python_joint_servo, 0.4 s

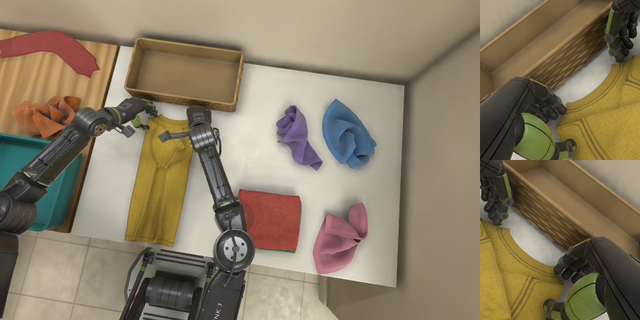R joints 77 11 -83 41 79 -44 18, 698 -56 27, -5 20 -98, 97 26 0, 36, tips 15 21 124, 21 72 125, 4 73 125, -13 73 122, -27 75 109. L joints 74 17 -77 45 75 -47 16, 695 97 24, -6 -20 -98, -97 25 1, 36, tips 15 -21 124, 21 -72 125, 4 -73 125, -13 -73 122, -27 -75 109. Torso joints 349. Base. Camera 443 -265 897, 19 3 -98, 16 -99 0
right.servo_j([1.341, 0.198, -1.456, 0.718, 1.376, -0.773, 0.322])
right.gripper.move(0.036)
right.move_thumb(0.015, 0.021, 0.124)
right.move_index(0.021, 0.072, 0.125)
right.move_middle(0.004, 0.073, 0.125)
right.move_ring(-0.013, 0.073, 0.122)
right.move_little(-0.027, 0.075, 0.109)
left.servo_j([1.289, 0.294, -1.337, 0.791, 1.314, -0.815, 0.276])
left.gripper.move(0.036)
left.move_thumb(0.015, -0.021, 0.124)
left.move_index(0.021, -0.072, 0.125)
left.move_middle(0.004, -0.073, 0.125)
left.move_ring(-0.013, -0.073, 0.122)
left.move_little(-0.027, -0.075, 0.109)
torso.move(0.349)
base.move(0.000, 0.000, 0.000)

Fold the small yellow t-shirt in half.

right.servo_j([1.327, 0.186, -1.452, 0.694, 1.376, -0.760, 0.306])
right.move_index(0.021, 0.073, 0.125)
left.servo_j([1.276, 0.284, -1.336, 0.777, 1.310, -0.802, 0.270])
left.move_middle(0.004, -0.072, 0.126)
left.move_little(-0.028, -0.075, 0.109)
